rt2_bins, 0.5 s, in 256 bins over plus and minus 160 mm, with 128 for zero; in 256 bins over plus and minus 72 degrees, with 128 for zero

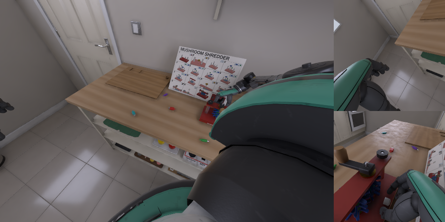R 254 -591 44, -26 42 -87, 83 55 2, 18, tips 15 23 124, 15 70 125, 6 44 75, -10 40 67, -21 39 60. L 486 189 280, 0 0 -100, -100 0 0, 96, tips 15 12 123, 21 -106 124, 4 -106 125, -13 -107 122, -28 -104 102. Base. Head -37 46. Camera 79 -49 526, 53 -42 -74, -60 -80 2

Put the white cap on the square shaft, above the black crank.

0 128 128 126 128 128 128 207 128 128 128 128 128 128 128 128 128 128 128 128 128 128 128 128 128 128 128 128 128 0 128 128 128 128 128 128 128 128 128 128 128 128 128 128 128 128 128 128 128 128
